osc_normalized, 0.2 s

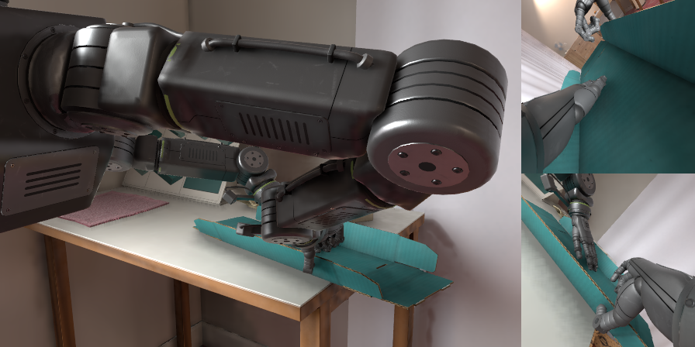R 417 -270 783, 42 5 -91, 90 10 42, 29, tips 14 11 91, 13 68 91, 5 37 62, -8 34 55, -18 33 50. L 542 -147 725, 7 -10 -99, 21 97 -9, 26, tips 46 -87 62, 21 -121 81, 2 -130 84, -15 -121 82, -33 -103 72. Base. Camera -263 -597 1082, 82 53 -20, 54 -84 -1

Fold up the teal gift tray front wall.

[0.025, 0.020, 0.003, 0.000, 0.000, 0.000, 0.68, 0.000, 0.000, 0.000, 0.000, 0.000, 0.000, 0.000, 0.000, 0.000, 0.000, 0.000, 0.000, 0.000, 0.000, 0.000, 0.000, 0.000, 0.000, 0.000, 0.000, 0.000, 0.75, 0.000, 0.000, 0.000, 0.000, 0.000, 0.000, 0.006, 0.009, 0.003, 0.000, 0.000, 0.000, 0.000, 0.000, 0.000, 0.000, 0.000, 0.000]
